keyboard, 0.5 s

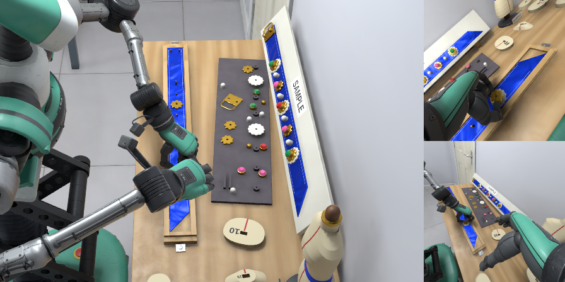R -51 1027 873, -23 91 36, 77 -6 64, 96, tips 15 -12 123, 21 106 124, 4 106 125, -13 107 122, -28 104 102. L -54 1278 1136, -7 99 -13, -94 -2 33, 16, tips 17 -25 107, 17 -67 108, 6 -45 64, -10 -43 57, -22 -42 51. Base. Camera 1305, 2 71 70, 100 -2 0

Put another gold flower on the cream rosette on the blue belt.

L> f5 x15 thumb -1 3 1 index 0 -3 1 middle 0 0 -1
